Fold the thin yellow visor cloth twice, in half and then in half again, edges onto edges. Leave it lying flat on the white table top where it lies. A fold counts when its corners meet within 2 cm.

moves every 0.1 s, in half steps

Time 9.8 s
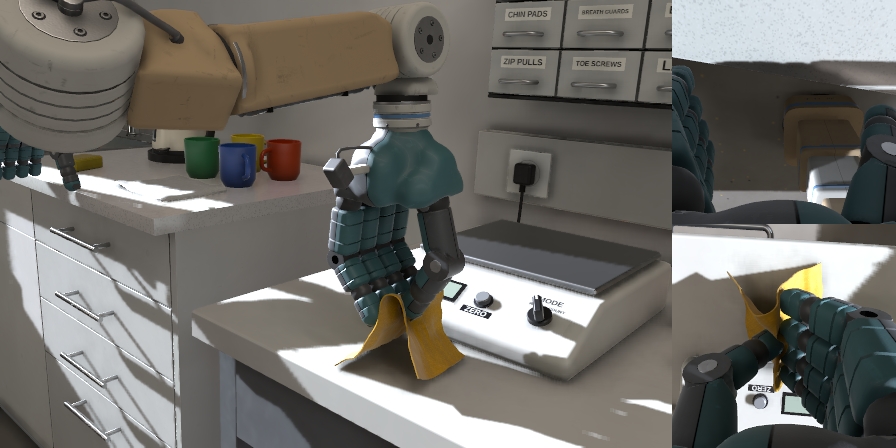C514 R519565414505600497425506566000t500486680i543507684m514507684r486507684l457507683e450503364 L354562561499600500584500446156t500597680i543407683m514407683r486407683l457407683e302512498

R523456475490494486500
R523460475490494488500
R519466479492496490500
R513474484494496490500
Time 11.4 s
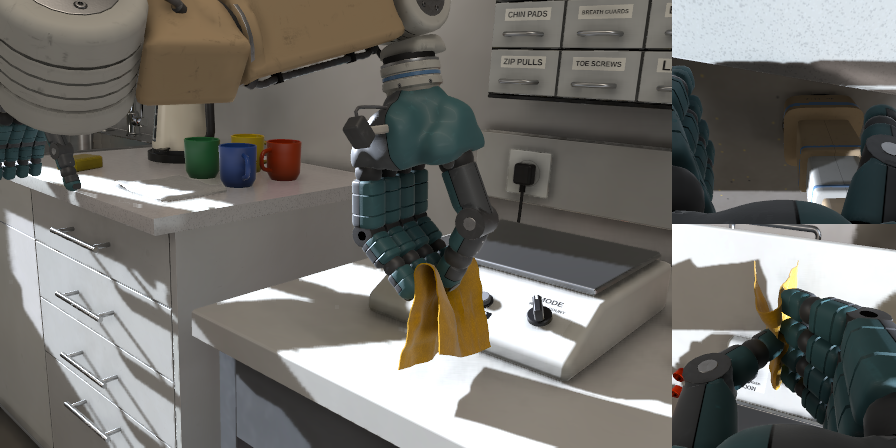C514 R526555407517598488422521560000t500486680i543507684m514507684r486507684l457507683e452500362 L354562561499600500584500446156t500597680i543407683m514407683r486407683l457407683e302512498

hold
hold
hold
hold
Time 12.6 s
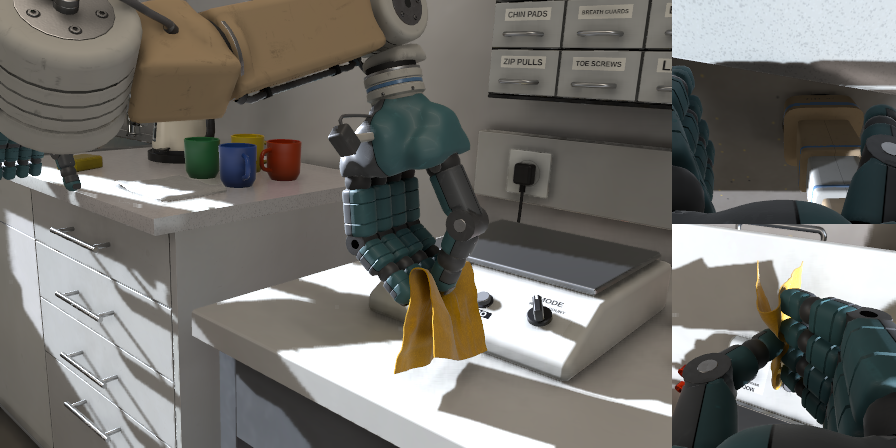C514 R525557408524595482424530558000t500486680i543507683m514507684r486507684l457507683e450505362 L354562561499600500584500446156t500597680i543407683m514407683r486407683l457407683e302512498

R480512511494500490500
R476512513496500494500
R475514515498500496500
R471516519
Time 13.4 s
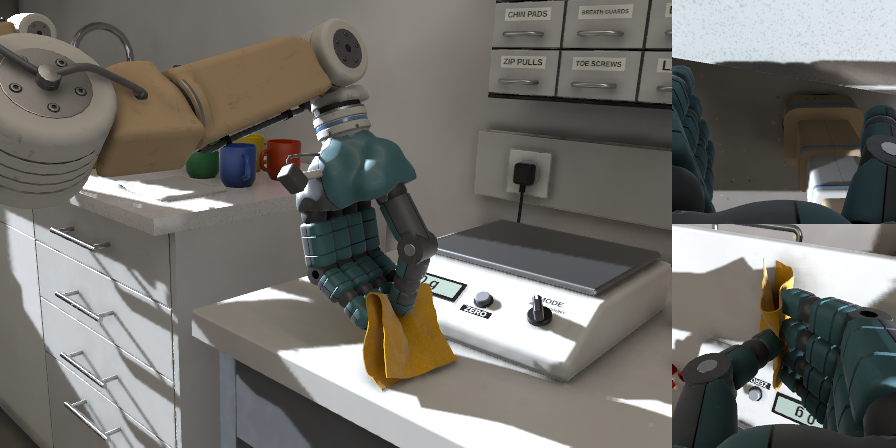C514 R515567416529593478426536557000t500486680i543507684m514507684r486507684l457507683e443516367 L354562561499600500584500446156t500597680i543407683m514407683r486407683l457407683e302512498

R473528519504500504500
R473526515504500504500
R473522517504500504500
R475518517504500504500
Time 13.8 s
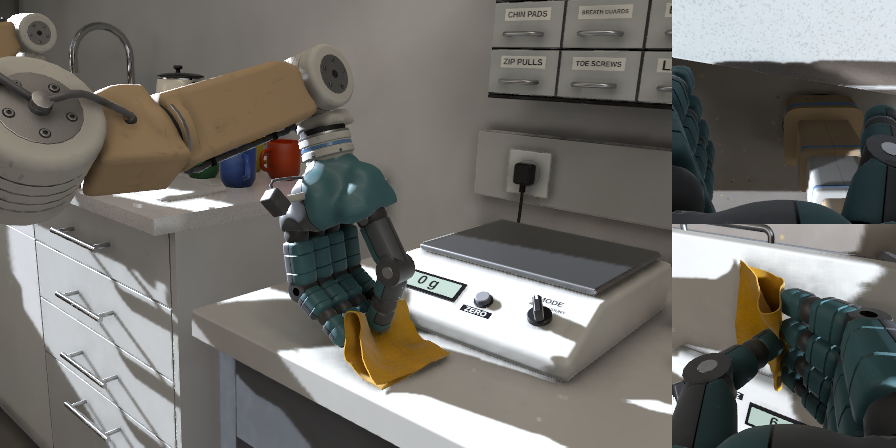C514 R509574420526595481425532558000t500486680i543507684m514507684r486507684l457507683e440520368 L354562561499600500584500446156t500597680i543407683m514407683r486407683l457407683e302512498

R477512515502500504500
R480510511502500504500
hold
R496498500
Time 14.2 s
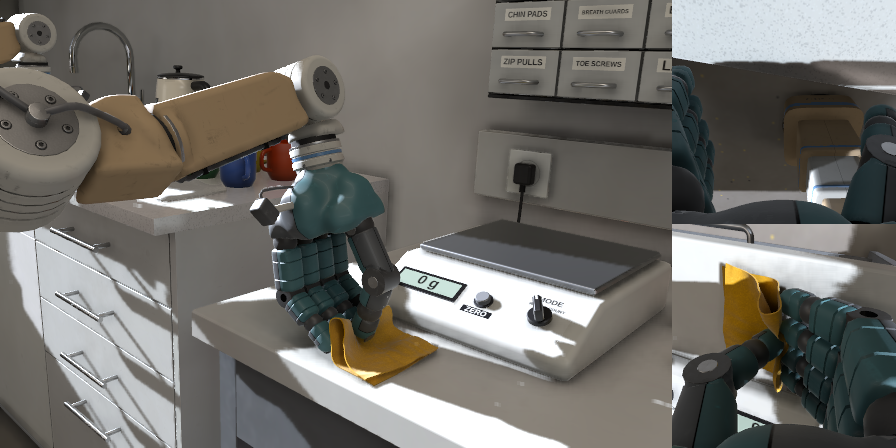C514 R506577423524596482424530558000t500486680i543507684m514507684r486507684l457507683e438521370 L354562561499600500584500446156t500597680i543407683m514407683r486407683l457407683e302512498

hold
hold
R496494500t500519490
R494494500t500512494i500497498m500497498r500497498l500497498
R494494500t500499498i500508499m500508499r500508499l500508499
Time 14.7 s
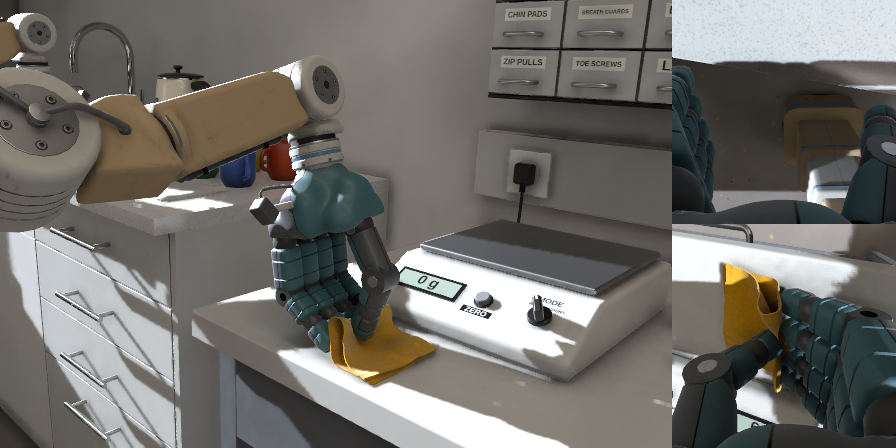C514 R505577423524596482424529558000t500487680i543507683m514507683r486507683l457507683e438521370 L354562561499600500584500446156t500597680i543407683m514407683r486407683l457407683e302512498

R494492500t500489500i500512500m500512500r500512500l500512500
Rt500487500i500513500m500514500r500514500l500513500
R494490500502500500500i500510501m500511501r500511501l500510501
R494482500506500506500m500506500r500506500
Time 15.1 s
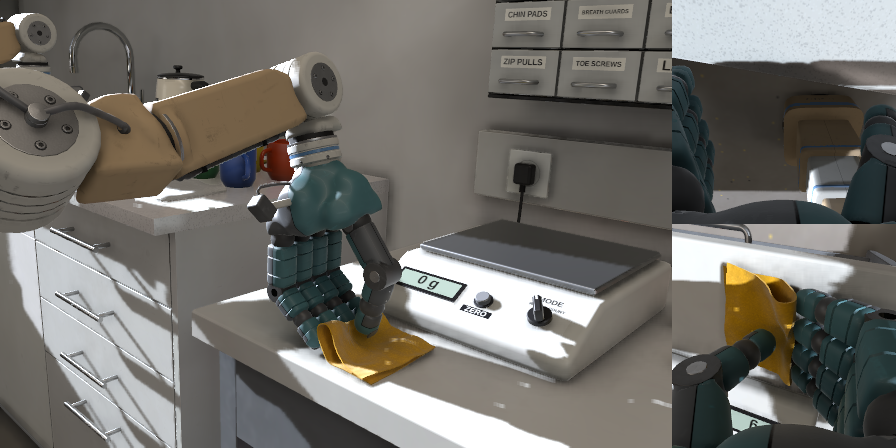C514 R504576423523596483424528558019t500477680i543521683m514521683r486521683l457521683e438521370 L354562561499600500584500446156t500597680i543407683m514407683r486407683l457407683e302512498

R494472500508500512500
R496468500513500516500t500499501
R496470500513500516500
R496478500508500510500
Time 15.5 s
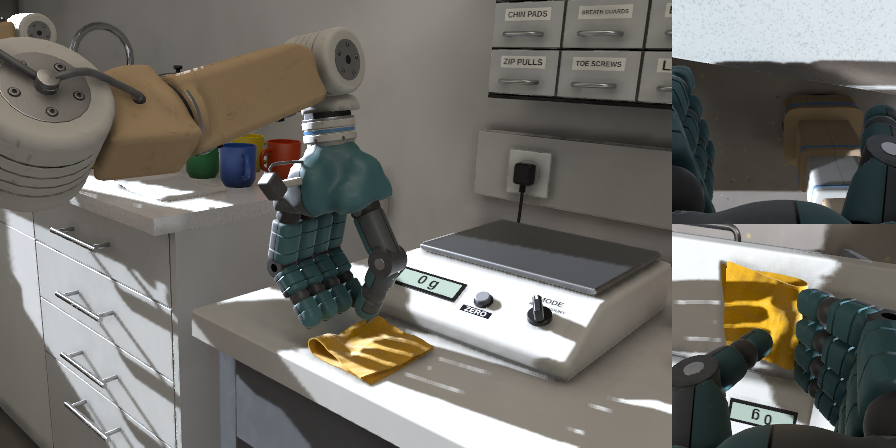C514 R504571424514599491422516560022t500475680i543522684m514522684r486522684l457522684e443516366 L354562561499600500584500446156t500597680i543407683m514407683r486407683l457407683e302512498

hold
hold
hold
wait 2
R498498496
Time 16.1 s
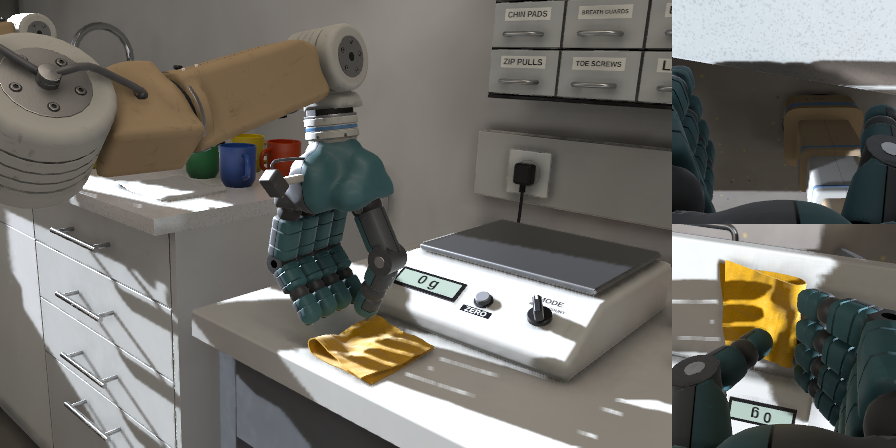C514 R504570424512599492421514560022t500475681i543522684m514522684r486522684l457522684e443515366 L354562561499600500584500446156t500597680i543407683m514407683r486407683l457407683e302512498

hold
hold
hold
R504498494504504506500
R510498490508508512500
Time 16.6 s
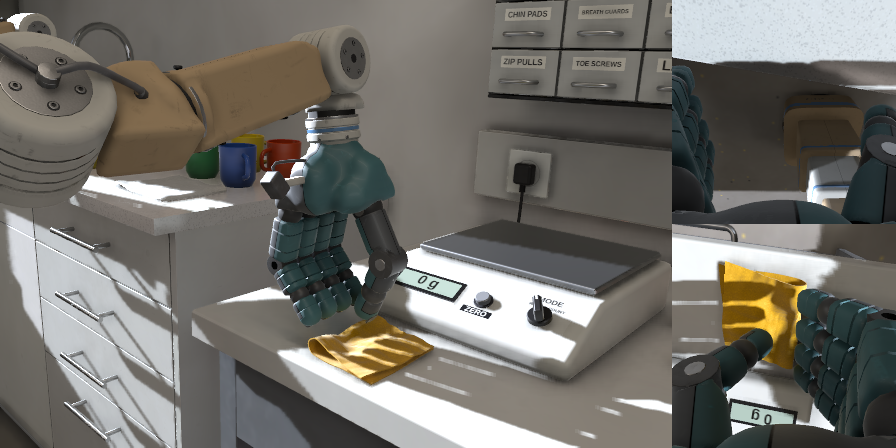C514 R504571424510599493422512561022t500475681i543522684m514522684r486522684l457522684e444514366 L354562561499600500584500446156t500597680i543407683m514407683r486407683l457407683e302512498

R514498490510508512500
R512500490510508512500
R508502492508508508500
R502506494504506504500
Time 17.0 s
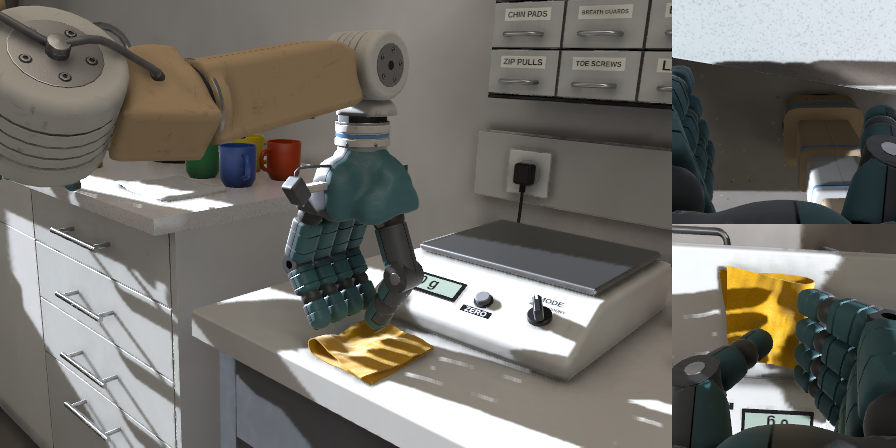C514 R507571422502600499425502566022t500475681i543522684m514522684r486522684l457522684e446510365 L354562561499600500584500446156t500597680i543407683m514407683r486407683l457407683e302512498

R498514496
R498520498502502500500
R498520498
R498516496
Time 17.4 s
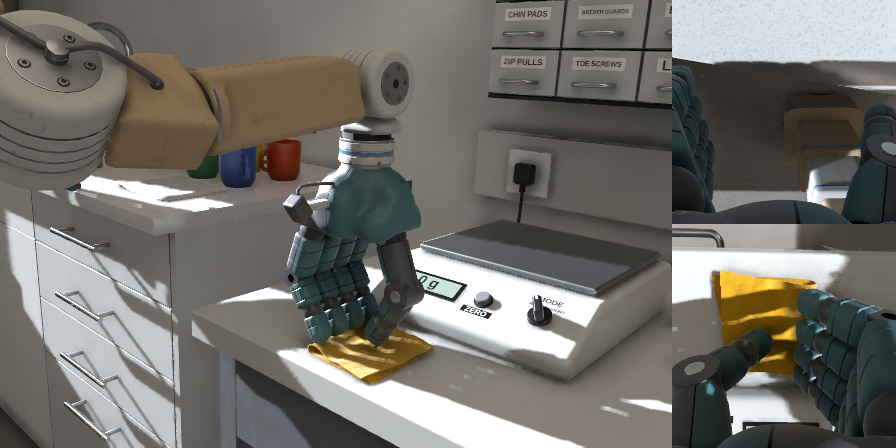C514 R508576421500600500427500568022t500475681i543522684m514522684r486522684l457522684e446512365 L354562561499600500584500446156t500597680i543407683m514407683r486407683l457407683e302512498

R498508498
R496502498t500497500i500502500m500502500r500502500l500502500
R496494498500502498500t500492500i500508500m500507500r500507500l500507500
R496488498500504498500t500491500i500509500
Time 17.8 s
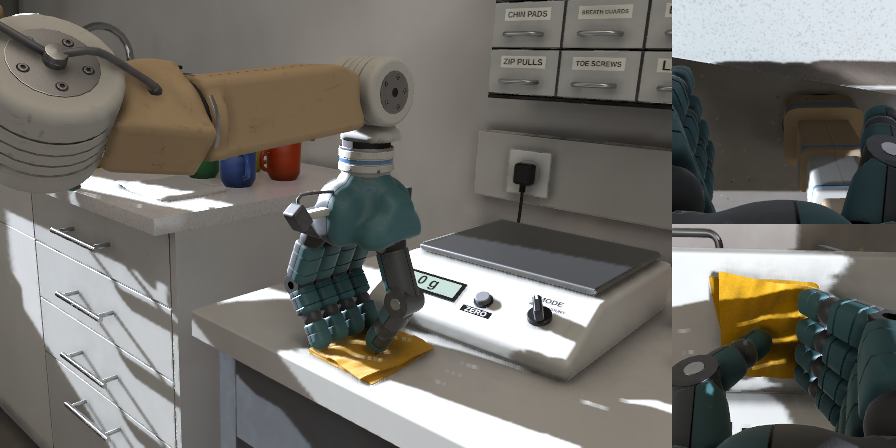C514 R508578421500600500427500568025t500473681i543524683m514524683r486524683l457524683e445512365 L354562561499600500584500446156t500597680i543407683m514407683r486407683l457407683e302512498

R498476498500506500500i500509500
R498464498500510500500t500497500i500504500
R496462498500514500500i500501500
R494470498500514500500
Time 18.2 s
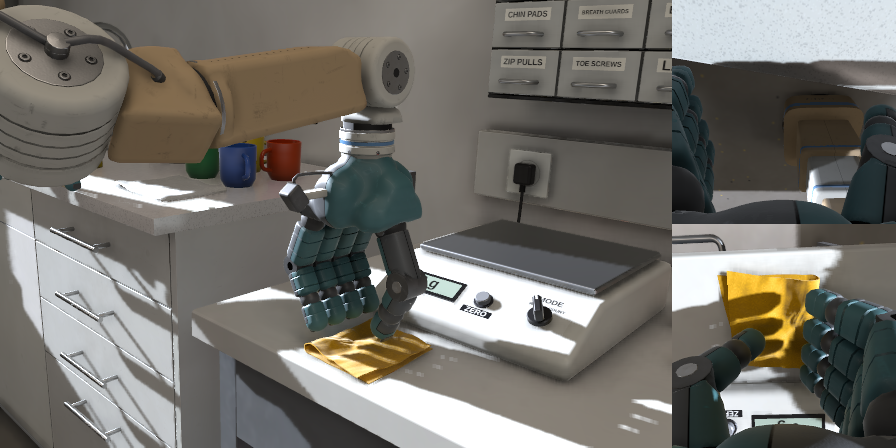C514 R508572421500600500432500573037t500467681i543530684m514530684r486530684l457530684e446510364 L354562561499600500584500446156t500597680i543407683m514407683r486407683l457407683e302512498

R498480500500516500500
R500490498500518500500
R500492498500522500500i500499500
R498492496500526500500
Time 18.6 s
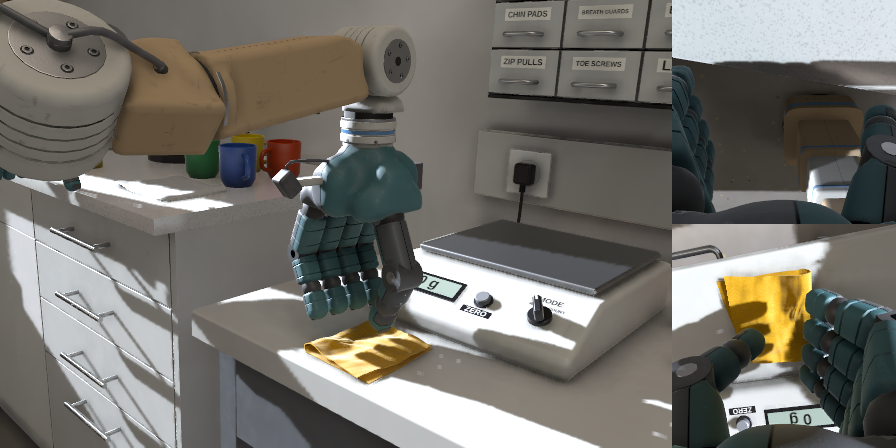C514 R508570421500600500443500582037t500467681i543530684m514530684r486530684l457530684e447509364 L354562561499600500584500446156t500597680i543407683m514407683r486407683l457407683e302512498

R500492496500528500500
R502494496500530500500
R502494496500532498500
R502492496500534498500
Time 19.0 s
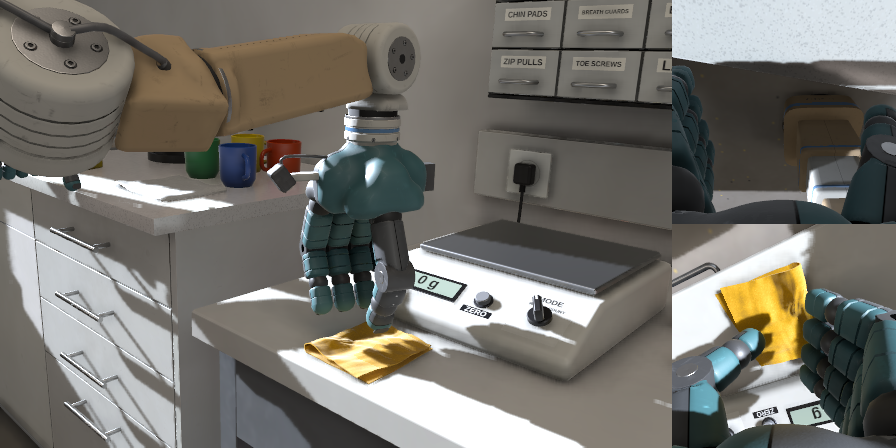C514 R509570421501600499464501593037t500467681i543530684m514530684r486530684l457530684e447509365 L354562561499600500584500446156t500597680i543407683m514407683r486407683l457407683e302512498

R502492496500536500500
R504492496502536500500
R504494494502536500500
R504494494500538500500
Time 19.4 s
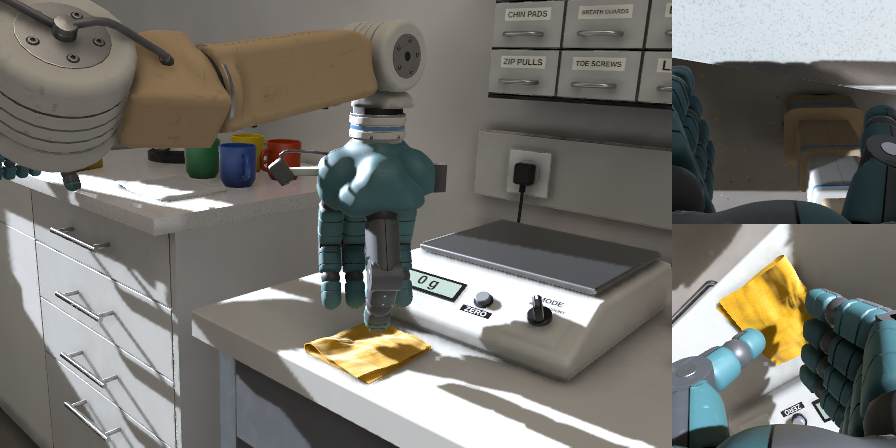C514 R511569420500600500491501600037t500467681i543530684m514530684r486530684l457530684e448508365 L354562561499600500584500446156t500597680i543407683m514407683r486407683l457407683e302512498

R504494496500538498500
R504494496500538498500
R504494494500536500500
R504494494502536500500
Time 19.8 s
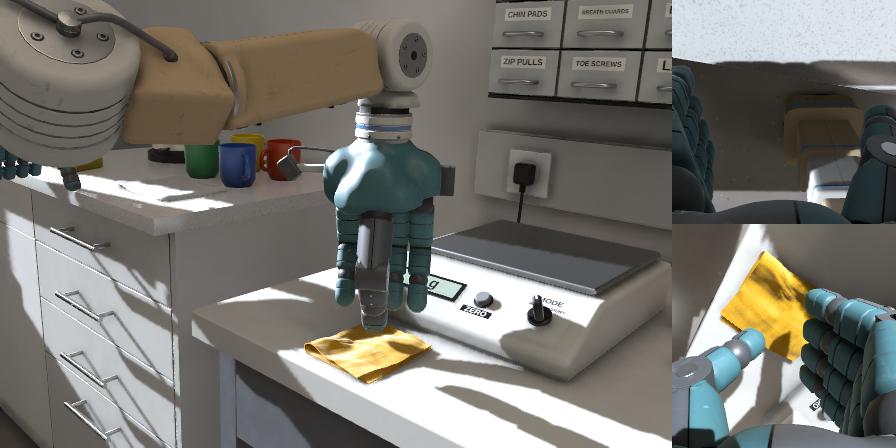C514 R513569419500600499520501598037t500467681i543530684m514530684r486530684l457530684e449507366 L354562561499600500584500446156t500597680i543407683m514407683r486407683l457407683e302512498

R504494494502534500500
R504494494500532500500
R504494496500530500500
R502494496500528498500
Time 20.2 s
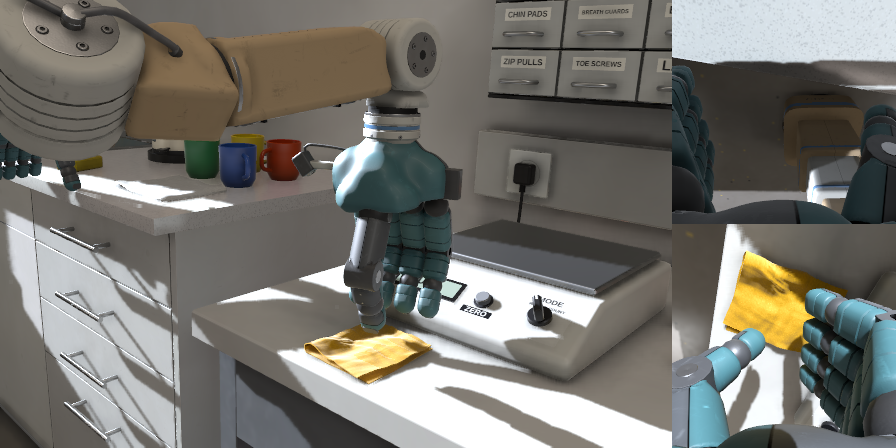C514 R514569418500600499544501590037t500467681i543530684m514530684r486530684l457530684e449506367 L354562561499600500584500446156t500597680i543407683m514407683r486407683l457407683e302512498

R500494496500526498500
R500494496502522500500
R500494498502518500500
R500494496500514500500
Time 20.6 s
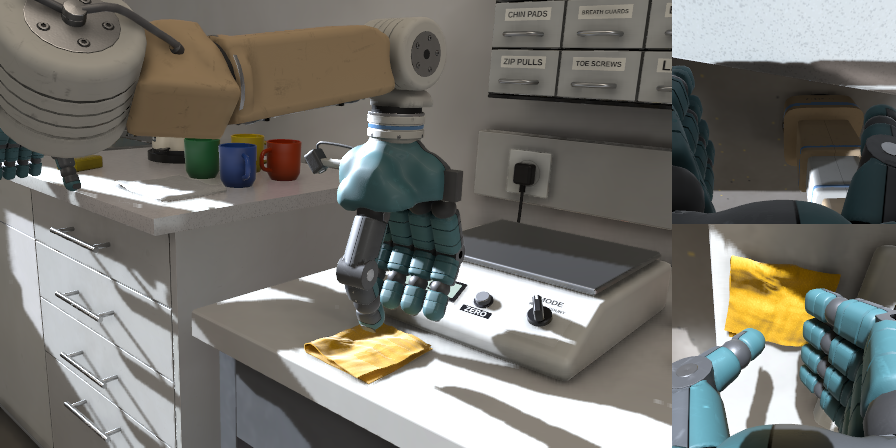C514 R515568418500600500559500581037t500467681i543530684m514530684r486530684l457530684e449505366 L354562561499600500584500446156t500597680i543407683m514407683r486407683l457407683e302512498

R498494496500508500500
hold
R496496498
hold
R496494498
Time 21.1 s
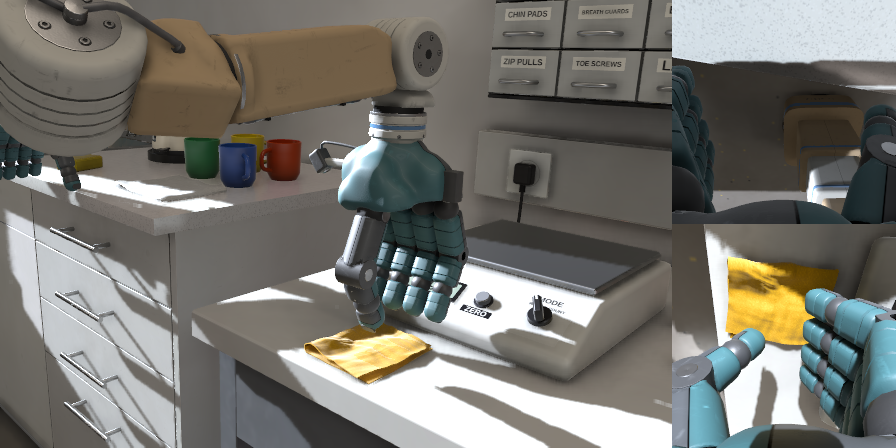C514 R516568418500600500562501578037t500467681i543530684m514530684r486530684l457530684e450505367 L354562561499600500584500446156t500597680i543407683m514407683r486407683l457407683e302512498

R496484500e501488518 L496486500e510478504
R496468500e501472520 L496470500e510460504
R496454498e501458518 L496454498e510448504
R496448496e501454518 L496448496e510444504
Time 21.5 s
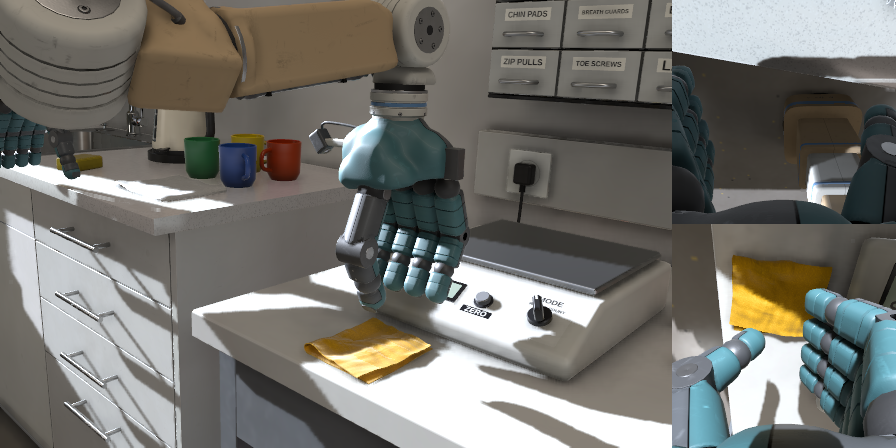C514 R516561418500600500562500579037t500467681i543530684m514530684r486530684l457530684e450500366 L354555561499600500584500446156t500597680i543407683m514407683r486407683l457407683e302507498

R496450496e501454518 L496450496e510444504
R496458498e501458522 L498460498e510446504
R496472500e499468522 L498476498e510456502
hold
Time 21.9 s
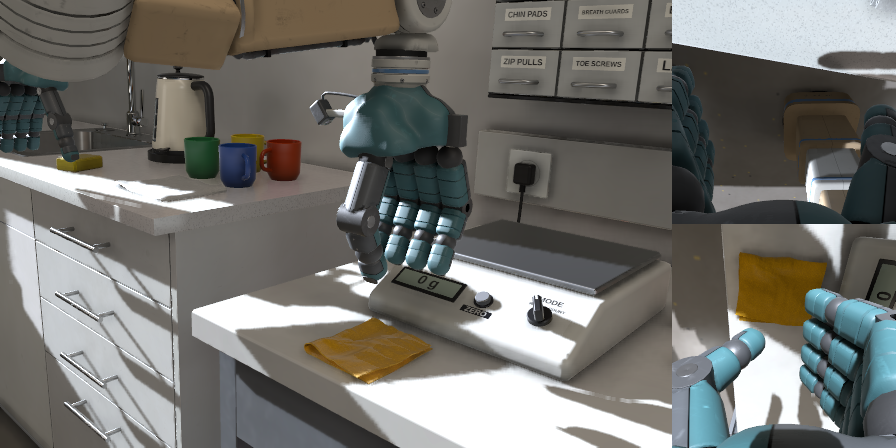C514 R516555418500600500562500578037t500467681i543530684m514530684r486530684l457530684e450491367 L354548561499600500584500446156t500597680i543407683m514407683r486407683l457407683e302498498

L496498498
hold
hold
hold
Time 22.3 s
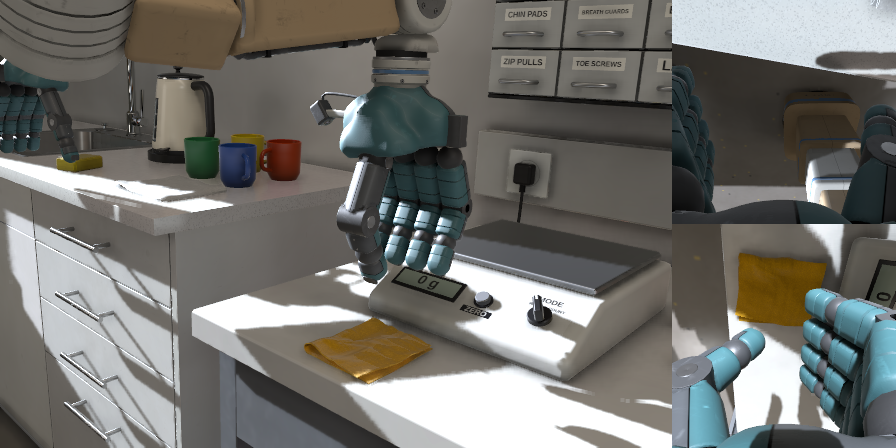C514 R516555418500600499562501579037t500467681i543530684m514530684r486530684l457530684e449491367 L354548561499600500584500446156t500597680i543407683m514407683r486407683l457407683e302498498

R494500498
R492514498500504500500
R490526498500506500500
R488532498502506500500
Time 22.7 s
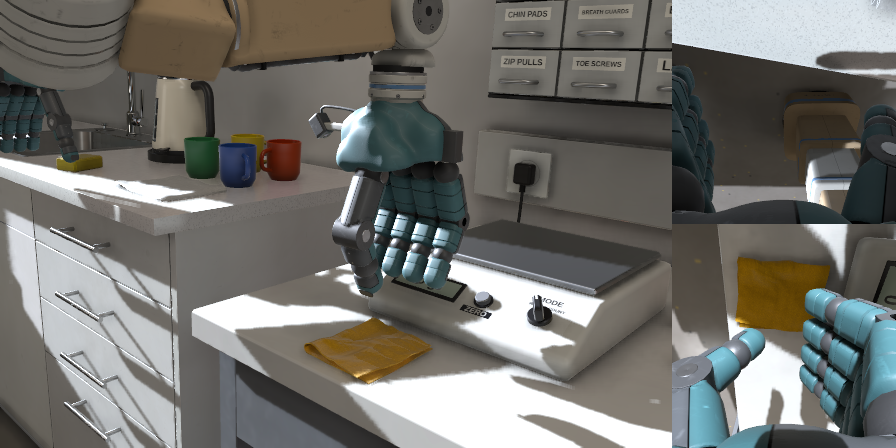C514 R515559418499600500564501577037t500467681i543530684m514530684r486530684l457530684e449493367 L354548561499600500584500446156t500597680i543407683m514407683r486407683l457407683e302498498

R488536500502506500500
R486538498502508500500
R486536498502508500500
R488536498502506500500
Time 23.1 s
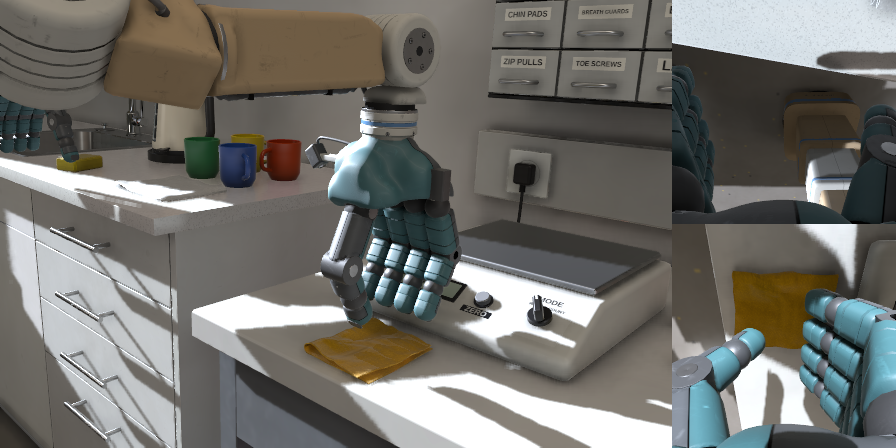C514 R513568418499600501568500573037t500467681i543530684m514530684r486530684l457530684e446497367 L354548561499600500584500446156t500597680i543407683m514407683r486407683l457407683e302498498

R490534500502504498500
R492532498500504498500
R492528498500502500500
R494522500
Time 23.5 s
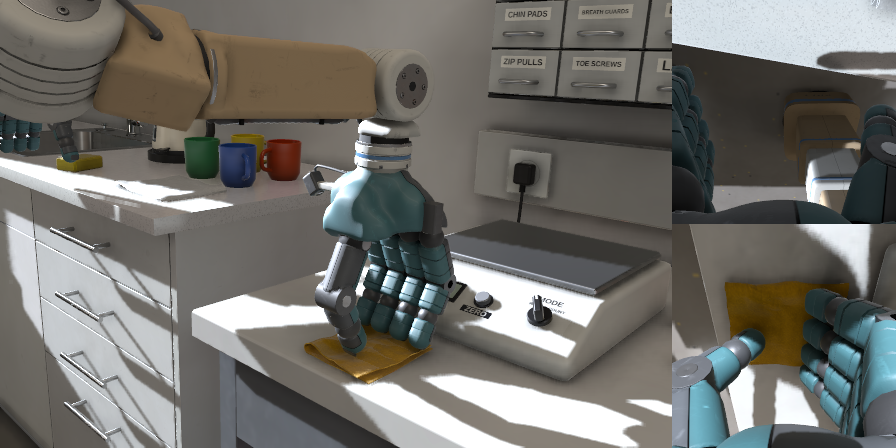C514 R511577418499600501570500572037t500467681i543530684m514530684r486530684l457530684e445499369 L354548561499600500584500446156t500597680i543407683m514407683r486407683l457407683e302498498

R496514498
R496508498
R496506498
hold
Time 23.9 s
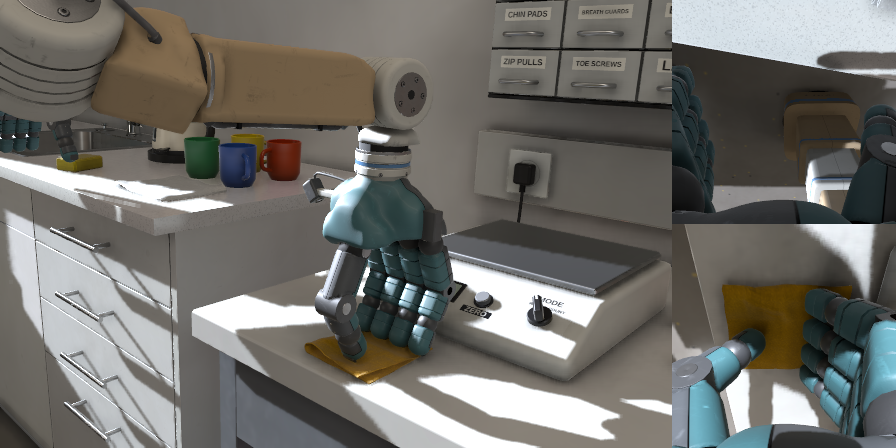C514 R512578418499600501570500572037t500467680i543530684m514530684r486530684l457530684e444499370 L353548561499600500584500446156t500597680i543407683m514407683r486407683l457407683e302498498

hold
R496504498
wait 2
Rt500503500i500498500m500498500r500498500l500498500
Rt500505500i500495500m500495500r500495500l500495500
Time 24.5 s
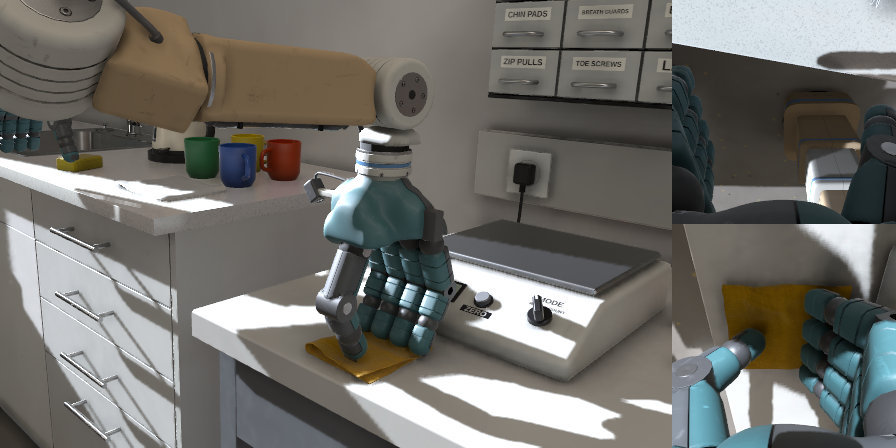C514 R512578418499600501570500572036t500467680i543529684m514529684r486529684l457529684e444499371 L354548561499600500584500446156t500597680i543407683m514407683r486407683l457407683e302498498

hold
Rt500505500i500495500m500495500r500495500l500495500
Rt500505500i500495500m500495500r500495500l500495500
Rt500505500i500495500m500495500r500495500l500495500
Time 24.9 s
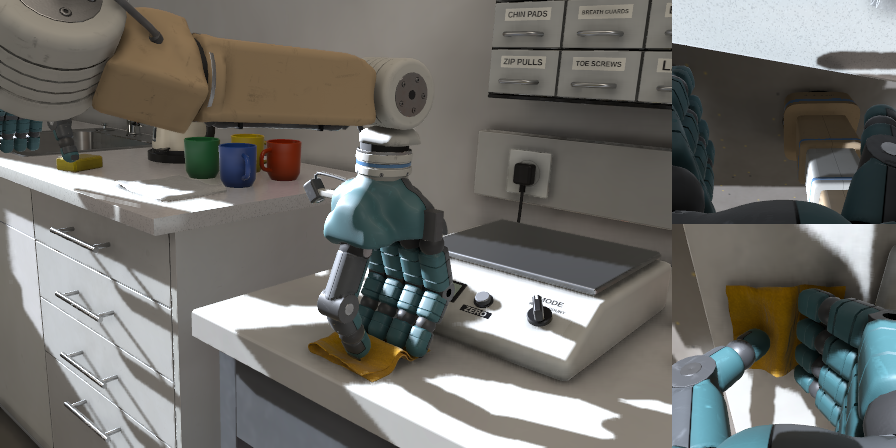C514 R512578418499600501570500572024t500473680i543522683m514522683r486522683l457522683e444499371 L354548561499600500584500446156t500597680i543407683m514407683r486407683l457407683e302498498

Rt500505500i500495500m500495500r500495500l500495500
Rt500504500i500495500m500495500r500495500l500495500
Rt500504500i500495500m500495500r500495500l500495500
Rt500504500i500495500m500495500r500495500l500495500
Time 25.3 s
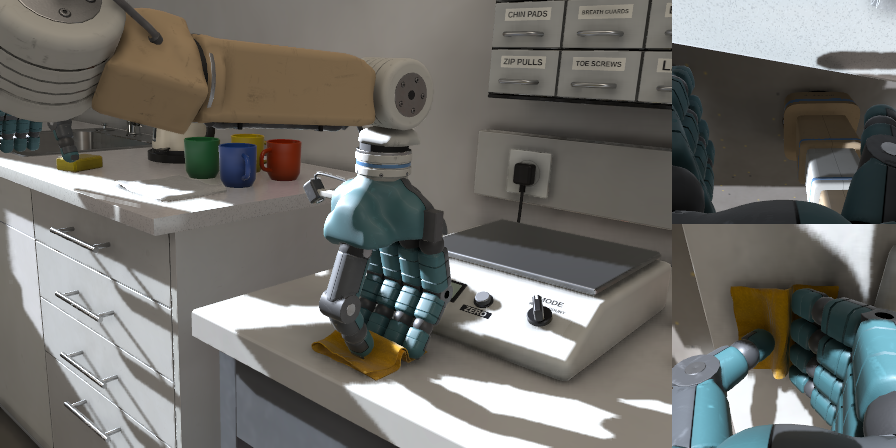C514 R512578418499600501570500572015t500477680i543517683m514517683r486517683l457517683e444499371 L354548561499600500584500446156t500597680i543407683m514407683r486407683l457407683e302498498

Ri500495500m500495500r500495500l500495500
Rt500503501i500496500m500496500r500496500l500496500
Rt500503501i500496500m500496500r500496500l500496500
Ri500496500m500496500r500496500l500496500
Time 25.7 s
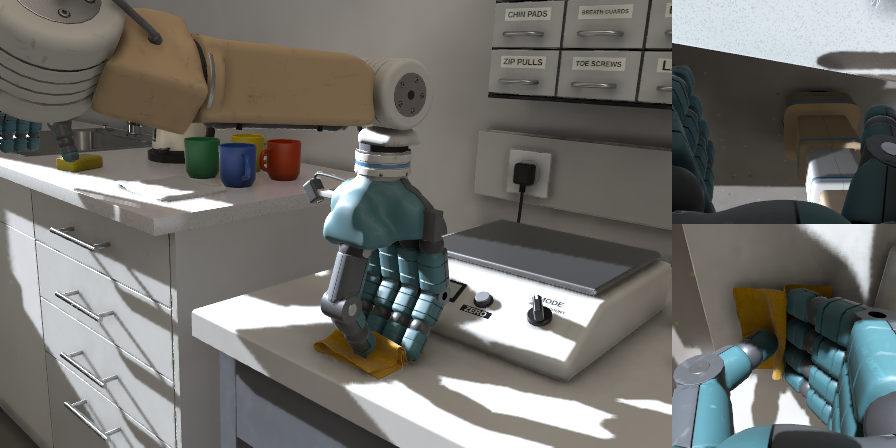C514 R512578418499600501570500572005t500481680i543512683m514512683r486512683l457512683e444500370 L354548561499600500584500446156t500597680i543407683m514407683r486407683l457407683e302498498

Rt500504500i500496500m500496500r500496500l500496500
Rt500504500i500496500m500496500r500496500l500496500
Ri500496500m500496500r500496500l500496500
Rt500504500i500496500m500496500r500496500l500496500
Rt500499500i500496500m500496500r500496500l500496500
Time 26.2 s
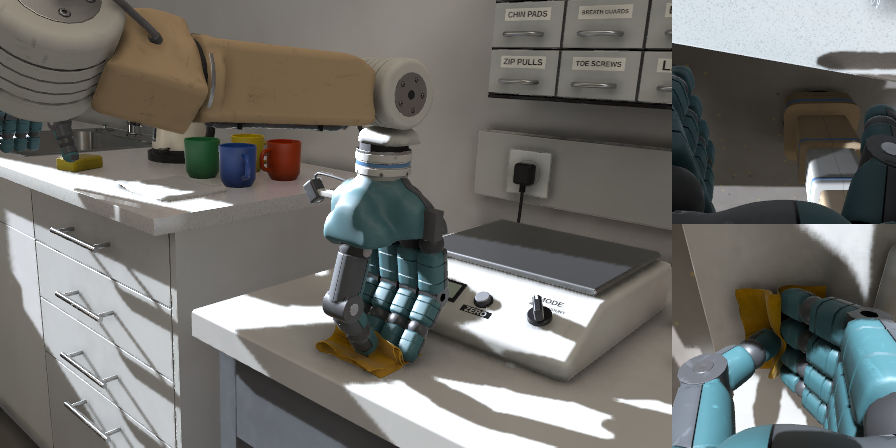C514 R512578418499600501570500572000t500483680i543507683m514507683r486507683l457507683e444499371 L354548561499600500584500446156t500597680i543407683m514407683r486407683l457407683e302498498

Rt500506498i500498499m500498499r500498499l500498499
Rt500513495i500495498m500495498r500495498l500495498
R492504496t500520491i500492496m500492496r500492496l500492496
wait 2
R492502496l500493497
R492488494500500502500i500493497
R492474492498498504500
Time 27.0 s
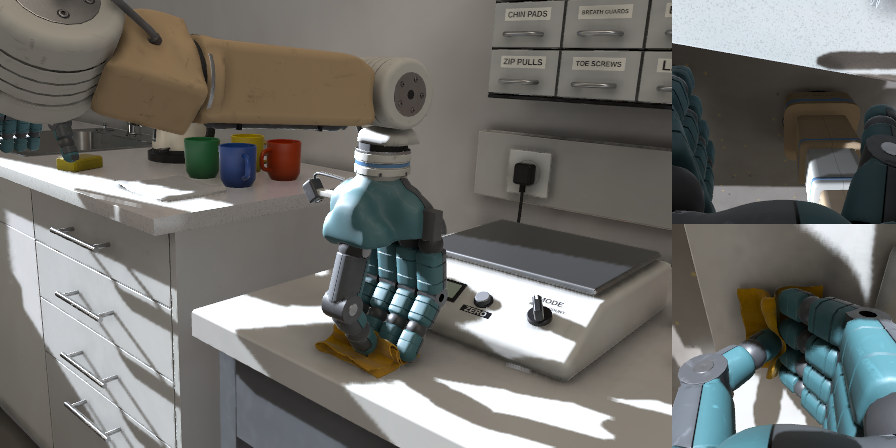C514 R511578418499600501569500572000t500484680i543506683m514506683r486506683l457506683e444500370 L354548561499600500584500446156t500597680i543407683m514407683r486407683l457407683e302498498

R494460490496496504500
R492454488494496506500
R483458475492496508500
R475466463490494508500
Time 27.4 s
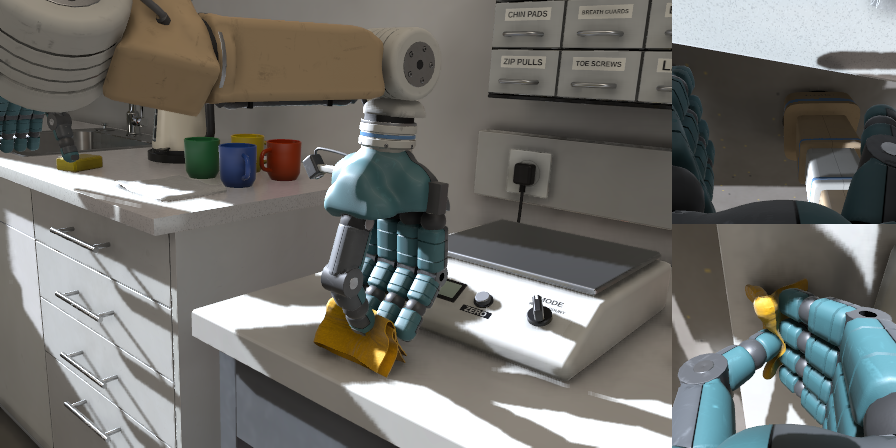C514 R510570415494600496567506574000t500484680i543506683m514506683r486506683l457506683e446497368 L354548561499600500584500446156t500597680i543407683m514407683r486407683l457407683e302498498

R468476449486496510500
R464482443486498512500
R464494447486498512500
R468504453486500510500
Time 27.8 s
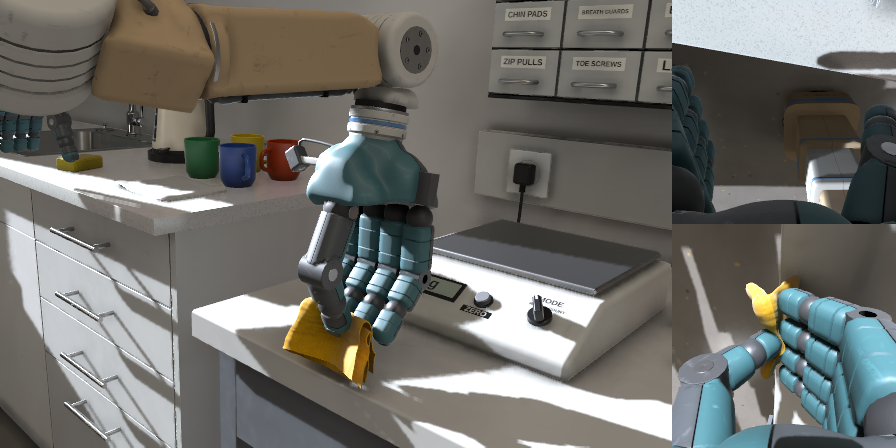C514 R503567403487598486564519575000t500484680i543506683m514506683r486506683l457506683e446497361 L354548561499600500584500446156t500597680i543407683m514407683r486407683l457407683e302498498

R471510461486502510500
R471516463488502510500
R475516467490502508500
R479512473492502506500
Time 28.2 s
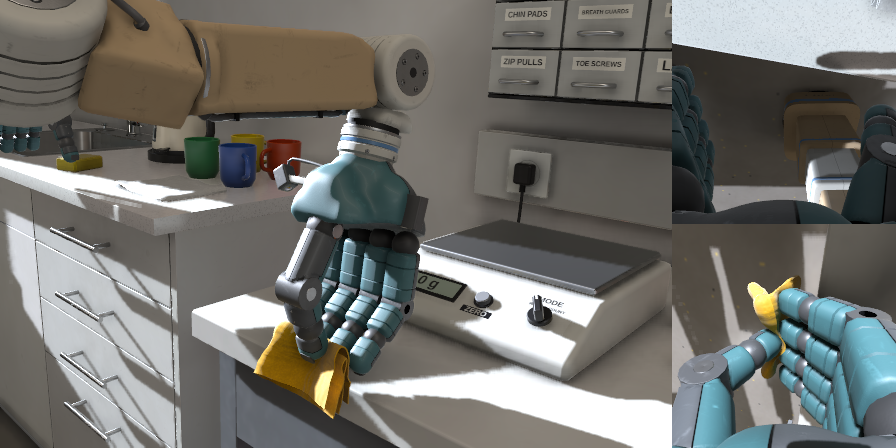C514 R498571395480595478563530572000t500484680i543506683m514506683r486506683l457506683e444499360 L354548561499600500584500446156t500597680i543407683m514407683r486407683l457407683e302498498

R488504486
R494498496498500500500
hold
R496496500
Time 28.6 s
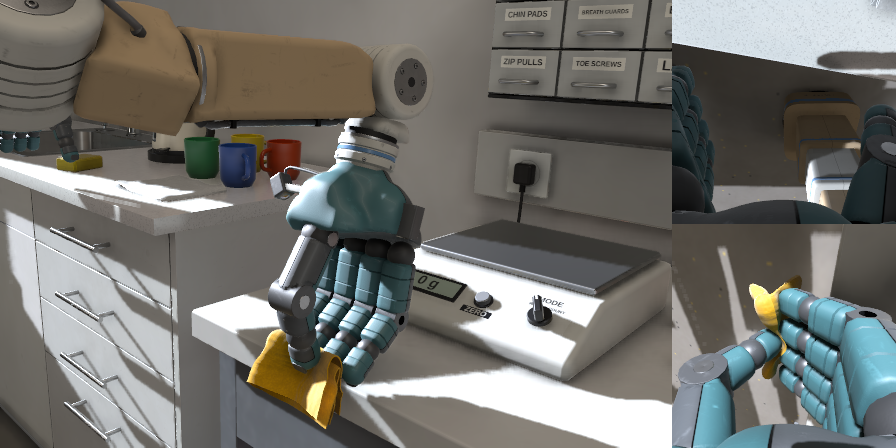C514 R497572394478595476563532571000t500484680i543506683m514506683r486506683l457506683e444500360 L354548561499600500584500446156t500597680i543407683m514407683r486407683l457407683e302498498

hold
hold
hold
R494504504498502502500
R494512512496502502500
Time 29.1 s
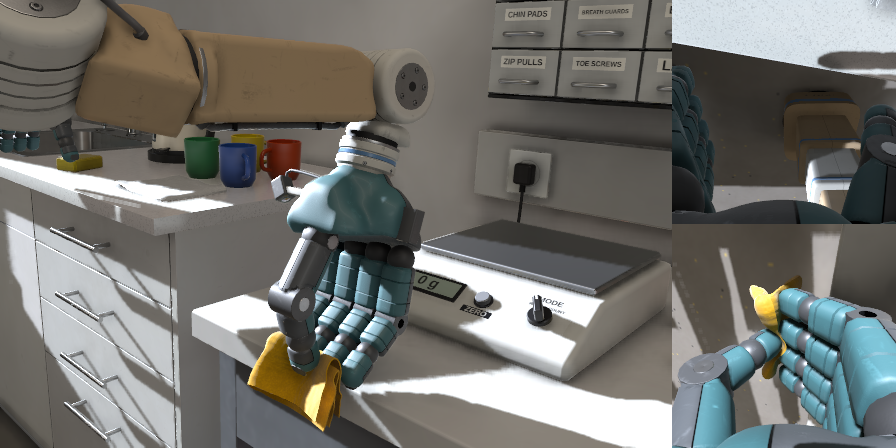C514 R496573394477594476563533570000t500484680i543506683m514506683r486506683l457506683e444500361 L354548561499600500584500446156t500597680i543407683m514407683r486407683l457407683e302498498

R495514520494502502500
R499512522494504502500
R511508528
R521500533500502498500
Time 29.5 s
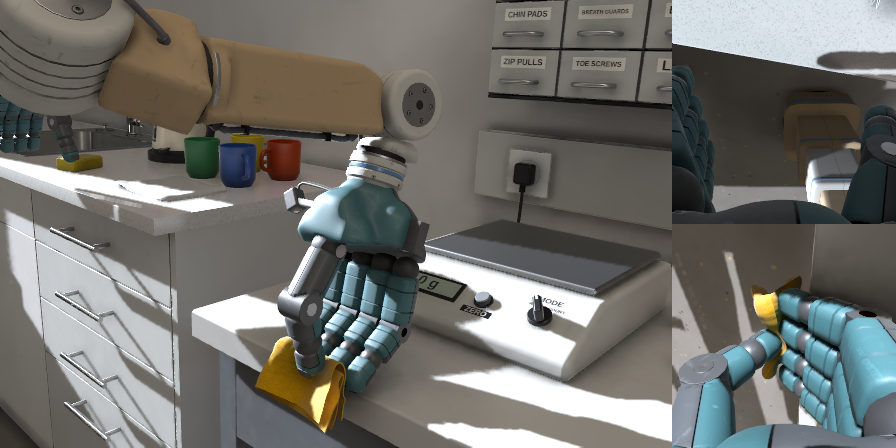C514 R499577400475593473564537568000t500484680i543506683m514506683r486506683l457506683e445498374 L354548561499600500584500446156t500597680i543407683m514407683r486407683l457407683e302498498

R525496537504502496500
R525494537506500494500
R523492535508500490500
R519492533512500488500
